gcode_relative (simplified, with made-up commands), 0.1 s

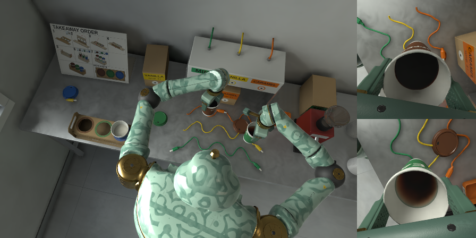R 458 -144 236, 0 0 -100, 99 11 0, 74. L 498 100 263, -1 1 -100, 96 -29 -1, 76. Base. Camera -15 50 1277, 34 14 -93, 40 -91 1

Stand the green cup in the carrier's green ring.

T1 G91 G1 X-0.4 Y0.0 Z-0.3 A0.0 B0.0 C0.0 S70.9
T2 G91 G1 X0.0 Y0.0 Z0.0 A0.0 B0.0 C0.0 S72.9
M100 (base) 0.1 0.4 0.0
